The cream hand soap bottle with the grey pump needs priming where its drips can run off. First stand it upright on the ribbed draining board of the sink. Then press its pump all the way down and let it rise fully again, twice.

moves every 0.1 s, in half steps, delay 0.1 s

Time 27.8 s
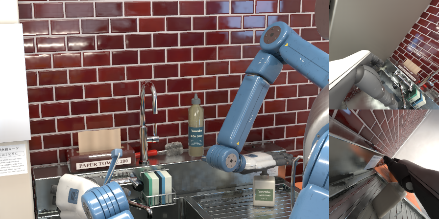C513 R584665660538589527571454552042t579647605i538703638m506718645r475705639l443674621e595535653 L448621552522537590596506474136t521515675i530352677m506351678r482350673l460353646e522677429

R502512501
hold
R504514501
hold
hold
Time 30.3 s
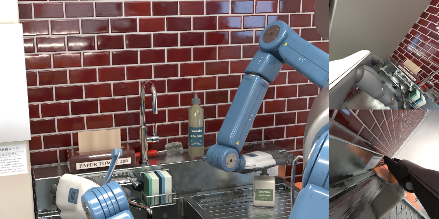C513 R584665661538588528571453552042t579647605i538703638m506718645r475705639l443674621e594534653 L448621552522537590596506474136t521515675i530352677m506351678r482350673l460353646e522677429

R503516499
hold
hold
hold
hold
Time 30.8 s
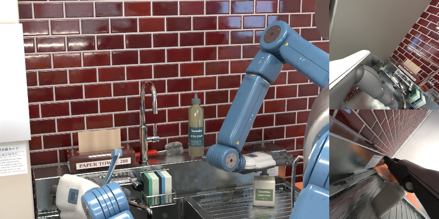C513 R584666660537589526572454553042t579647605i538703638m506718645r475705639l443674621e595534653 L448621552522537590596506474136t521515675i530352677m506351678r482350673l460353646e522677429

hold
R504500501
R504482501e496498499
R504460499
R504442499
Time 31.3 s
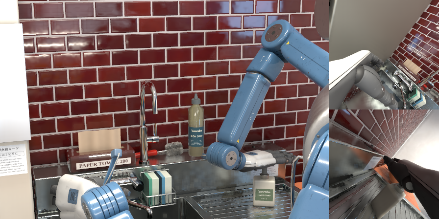C513 R584663660537589527572454553042t579647605i538703638m506718645r475705639l443674621e596533653 L448621552522537590596506474136t521515675i530352677m506351678r482350673l460353646e522677429

R503430499
R500424494
R495424490
R488426485
R477422477
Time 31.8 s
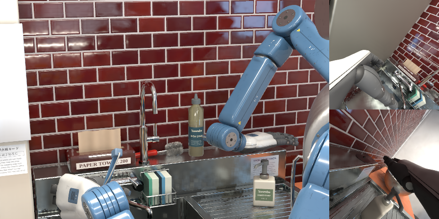C513 R584645660538588528571453552042t579647605i538703638m506718645r475705639l443674621e604521651 L449621552522537590596506474136t521515675i530352677m506351678r482350673l460353646e522677429

R467418467
R459416460e488458474
R456418456
R459426460
R465436466
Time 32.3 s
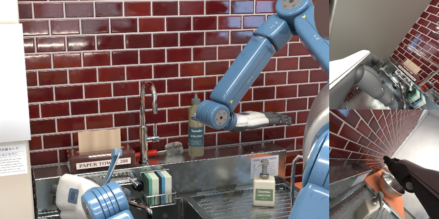C513 R574624651538588529571452552042t579647605i538703638m506718645r475705639l443674621e604509644 L448621552523537590596506474136t521515675i530352677m506351678r482350673l460353646e522677429

R475452474
R483468481
R493484489
R498494495
hold
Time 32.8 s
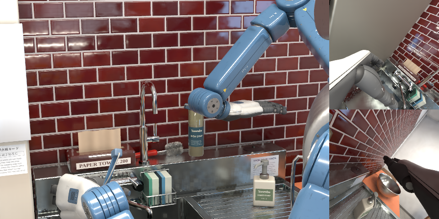C513 R569615646538588528571452552042t579647605i538703638m506718645r475705639l443674621e602503639 L448621552522537590596506474136t521515675i530352677m506351678r482350673l460353646e522677429

hold
hold
hold
hold
hold
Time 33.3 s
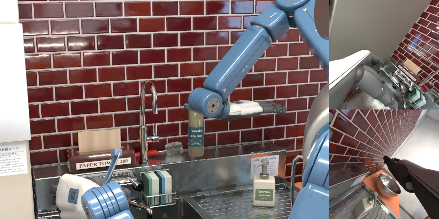C513 R569615646538588528571452552042t579647605i538703638m506718645r475705639l443674621e602503639 L448621552522537590596506474136t521515675i530352677m506351678r482350673l460353646e522677429

hold
hold
hold
hold
hold
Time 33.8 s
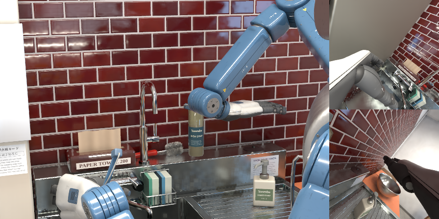C513 R569615646538588528571453552042t579647605i538703638m506718645r475705639l443674621e602503639 L448621552522537590596506474136t521515675i530352677m506351678r482350673l460353646e522677429

hold
hold
hold
hold
hold
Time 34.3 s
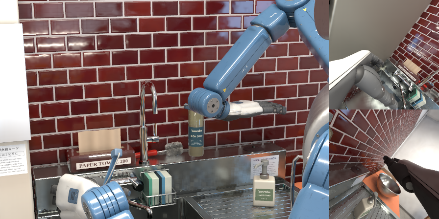C513 R569615646538588528571453552042t579647605i538703638m506718645r475705639l443674621e602503639 L448621552522537590596506474136t521515675i530352677m506351678r482350673l460353646e522677429

done
